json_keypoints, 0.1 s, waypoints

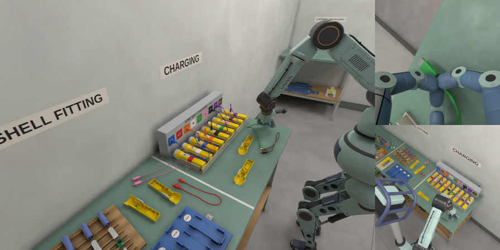R 417 -2 33, 0 -55 -84, 0 84 -55, 0, tips 0 -7 130, 8 3 132, -8 3 132. Base. Camera 194 1087 679, 52 -67 -53, -81 -59 -4
{"arm": {"points": [417.1, 63.9, 133.2, 417.4, -10.5, 38.5, 417.4, 6.5, 27.3], "thumb": [0.0, -6.7, 130.4], "index": [8.4, 3.5, 132.0], "middle": [-8.0, 3.5, 132.1]}, "base": [0.0, 0.0, 0.000]}

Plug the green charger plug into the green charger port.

{"arm": {"points": [417.3, 64.0, 140.1, 417.4, -10.4, 45.4, 417.4, 6.3, 34.4], "thumb": [0.0, 0.2, 126.3], "index": [-4.6, -2.5, 122.0], "middle": [6.0, -3.4, 121.3]}, "base": [0.1, 1.1, 0.000]}
